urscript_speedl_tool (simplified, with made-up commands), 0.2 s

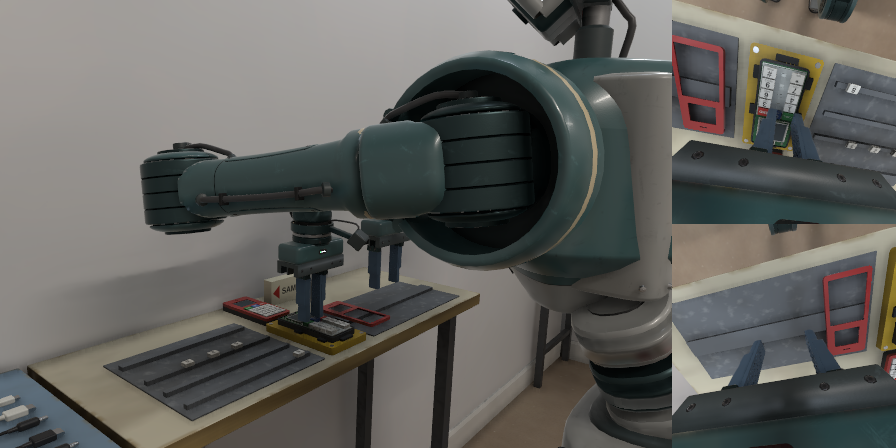R 102 283 1009, 0 100 0, -64 0 -77, 55. L -35 297 848, 0 100 0, -65 0 -76, 21. Base. Camera 341, 0 17 99, 100 -2 0

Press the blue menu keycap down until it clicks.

right: speedl(in_tool([0.000, 0.000, 0.000, 0.00, 0.00, 0.00]), a=5)
right: rq_move(127)
left: speedl(in_tool([-0.001, 0.012, 0.035, 0.00, 0.00, 0.00]), a=5)
left: rq_move(206)
set_base([0.000, 0.000, 0.00])
